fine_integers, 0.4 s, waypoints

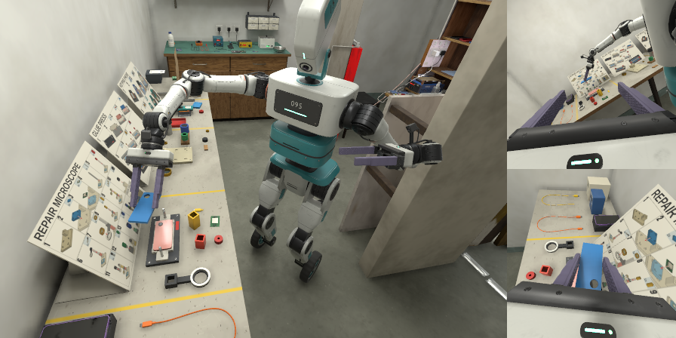R 743 -148 1018, 59 42 -70, 58 -82 0, 55. L 252 271 1141, 63 -77 -7, -74 -57 -35, 128. Base. Camera 1001 437 1596, -64 -47 -60, -62 78 5
74348,-14801,101843,-25654,-8158,-10863,5487,25204,27088,114051,16844,-12088,18672,12800,0,0,0

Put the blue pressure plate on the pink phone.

72118,-12907,94019,-23936,-10842,-10136,4510,25181,27068,114065,16850,-12078,18692,12800,-2,-3,-1
